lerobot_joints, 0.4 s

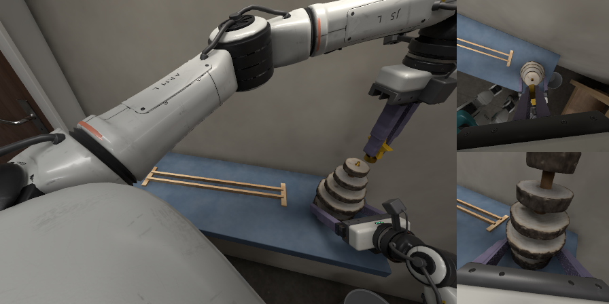R joints 34 5 -41 79 -133 48 -26, 583 118 21, 44 72 -53, 86 -52 0, 109. L joints 104 12 -86 53 -82 103 108, 575 102 253, 0 0 -100, 91 -42 0, 12. Torso joints 387. Base. Head 49 40. Camera 126 64 515, 51 58 -64, 75 -66 0
{"right_j1.pos": 34.2, "right_j2.pos": 4.6, "right_j3.pos": -41.1, "right_j4.pos": 78.6, "right_j5.pos": -132.8, "right_j6.pos": 47.8, "right_j7.pos": -25.7, "right_grip.pos": 85, "left_j1.pos": 104.4, "left_j2.pos": 11.9, "left_j3.pos": -86.4, "left_j4.pos": 53.1, "left_j5.pos": -82.3, "left_j6.pos": 103.5, "left_j7.pos": 107.5, "left_grip.pos": 9, "t1.pos": 386.5, "forward.pos": 0.0, "left.pos": 0.0, "turn_left.pos": 0.0, "pan.pos": 48.8, "tilt.pos": 40.0}

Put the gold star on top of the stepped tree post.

{"right_j1.pos": 34.2, "right_j2.pos": 4.6, "right_j3.pos": -41.1, "right_j4.pos": 78.7, "right_j5.pos": -132.9, "right_j6.pos": 47.9, "right_j7.pos": -25.5, "right_grip.pos": 78, "left_j1.pos": 103.8, "left_j2.pos": 12.1, "left_j3.pos": -86.6, "left_j4.pos": 53.5, "left_j5.pos": -82.6, "left_j6.pos": 102.8, "left_j7.pos": 107.6, "left_grip.pos": 0, "t1.pos": 386.5, "forward.pos": -0.1, "left.pos": 0.0, "turn_left.pos": 0.0, "pan.pos": 48.7, "tilt.pos": 40.0}
